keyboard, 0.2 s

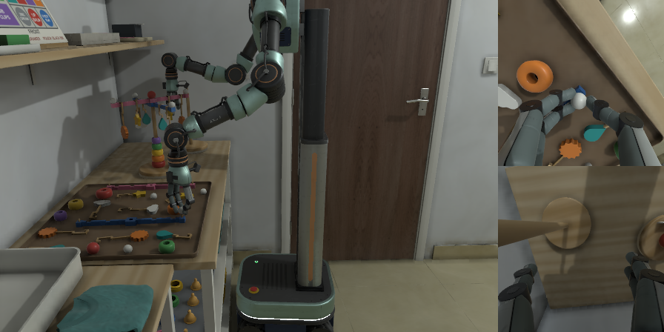R -372 352 1881, 0 100 0, -7 0 -100, 126, tips 0 -75 146, 12 74 147, -12 74 147. L -219 519 1102, 0 100 1, 72 0 -69, 12, tips 0 14 145, 12 -15 146, -12 -15 146. Base. Camera 1390, -1 33 94, 100 2 0

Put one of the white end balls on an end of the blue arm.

L> f4 x12
